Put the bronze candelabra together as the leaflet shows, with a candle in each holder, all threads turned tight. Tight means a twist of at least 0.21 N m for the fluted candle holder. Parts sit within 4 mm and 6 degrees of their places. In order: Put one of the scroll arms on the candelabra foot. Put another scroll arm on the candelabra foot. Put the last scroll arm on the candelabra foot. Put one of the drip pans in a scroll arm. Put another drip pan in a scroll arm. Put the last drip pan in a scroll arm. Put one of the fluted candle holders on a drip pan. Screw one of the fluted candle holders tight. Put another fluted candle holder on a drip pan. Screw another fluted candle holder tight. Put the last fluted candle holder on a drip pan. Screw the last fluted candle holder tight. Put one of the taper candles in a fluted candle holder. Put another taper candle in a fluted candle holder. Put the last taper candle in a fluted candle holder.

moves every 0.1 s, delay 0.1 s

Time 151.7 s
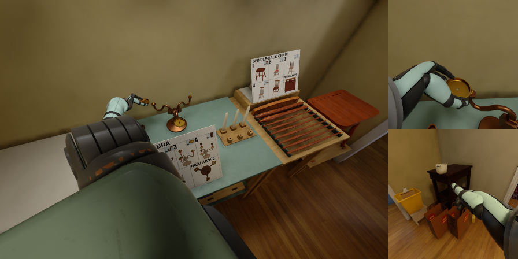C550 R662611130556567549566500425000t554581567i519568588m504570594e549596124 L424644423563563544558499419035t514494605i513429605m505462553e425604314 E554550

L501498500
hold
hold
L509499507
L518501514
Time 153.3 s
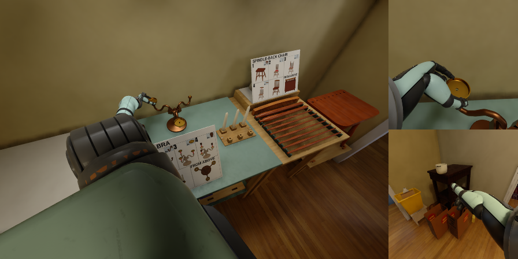C550 R662611130556567549566500425000t554581567i519568588m504570594e549596124 L434648431563563544558498419035t512494604i513429605m505462553e433603323 E554550

L501501500
L500502499t502482499
L500502499
L501502500
L501503500
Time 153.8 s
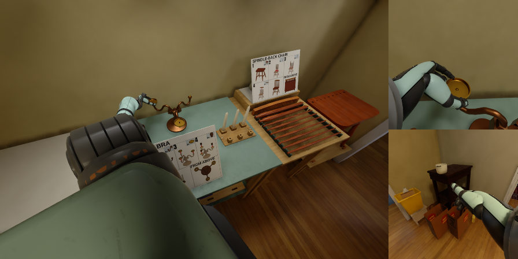C550 R662611130556567549566500425000t554581567i519568588m504570594e549596124 L434650431564563544558497419036t512494605i513429605m505462553e434604323 E554550

L501504500
L501505500
L501504500
L500503500
hold
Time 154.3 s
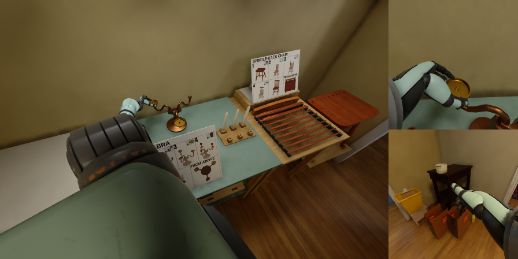C550 R662611130556567549566500425000t554581567i519568588m504570594e549596124 L434652431564563544558497419035t513494605i513429605m505462553e436604324 E554550

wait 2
Lt501486499i501514499
Lt500495500i500506500
Lt500501500i500499500
Lt500501500i500499500
Lt500502500i500498500
Lt500502500i500498500
Lt500505500i500494500m500500501
Lt500510500i500489500m500501504
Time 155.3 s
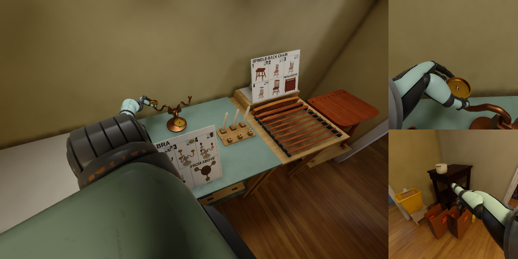C550 R662611130556567549566500425000t554581567i519568588m504570594e549596124 L434653431564563544558497419040t513497605i513426605m505462553e436604325 E554550

Li500489500m500501506
Lm500501506
Lm500500505
Lt499501500
Lm500500502
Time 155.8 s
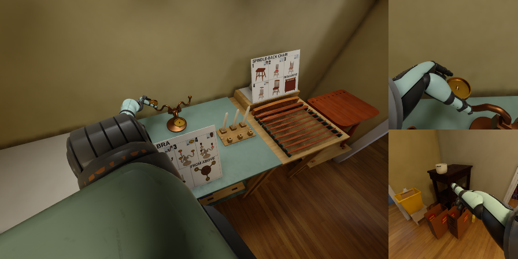C550 R662611130556567549566500425000t554581567i519568588m504570594e549596124 L434653431564563544558497419054t513507604i513416606m505464561e436604325 E554550

hold
Lm500500501
L500498500t500501500i499498499
L497489498
L492479494
L488477483498500504500i500497499
L485480471496500508500e472503464
